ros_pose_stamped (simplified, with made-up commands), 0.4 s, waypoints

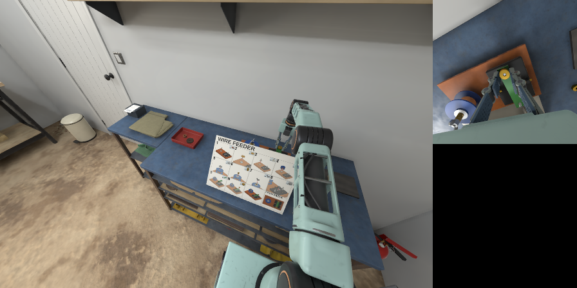R 728 24 886, 0 0 -100, -19 -98 0, 26. Base. Camera -6 165 1543, 65 26 -71, 37 -93 0
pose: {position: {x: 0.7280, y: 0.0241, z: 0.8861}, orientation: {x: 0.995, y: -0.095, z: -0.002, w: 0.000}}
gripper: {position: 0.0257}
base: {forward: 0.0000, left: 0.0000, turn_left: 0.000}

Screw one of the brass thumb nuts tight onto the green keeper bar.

pose: {position: {x: 0.7312, y: 0.0242, z: 0.8864}, orientation: {x: 0.857, y: -0.516, z: 0.003, w: 0.000}}
gripper: {position: 0.0000}
base: {forward: 0.0000, left: -0.0003, turn_left: 0.001}
